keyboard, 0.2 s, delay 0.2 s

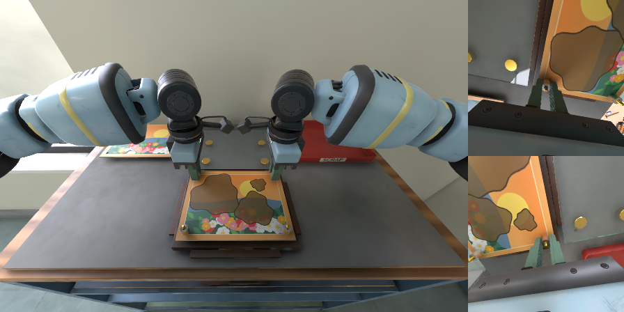R 106 337 287, 1 100 0, -1 0 100, 16. L -100 336 287, -2 100 0, -1 0 -100, 15. Base. Head 0 44. Camera 396, 0 69 72, 100 0 0

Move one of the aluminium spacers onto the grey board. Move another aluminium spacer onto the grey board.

R> r9 x5 L> r9 x5
